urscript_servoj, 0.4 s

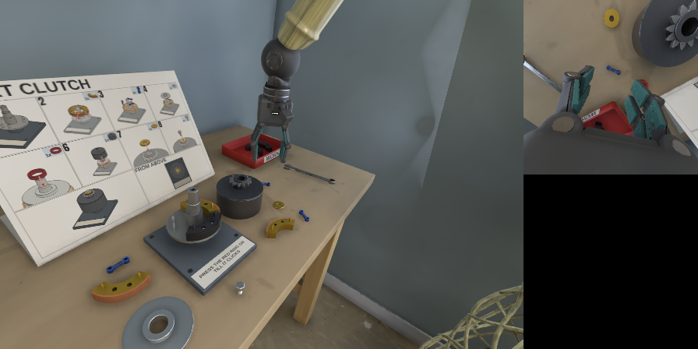R joints 139 13 -23 108 11 -30 63, 650 -503 98, 0 -1 -100, 99 -14 0, 63. Torso joints 669. Camera 804 76 375, -20 -84 -50, -98 18 10
servoj([2.4311, 0.2194, -0.4010, 1.8921, 0.1885, -0.5227, 1.1061])
rq_move(111)
set_torso([0.669])

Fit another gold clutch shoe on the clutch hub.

servoj([2.4626, 0.1393, -0.2650, 1.9718, 0.1160, -0.4908, 0.9784])
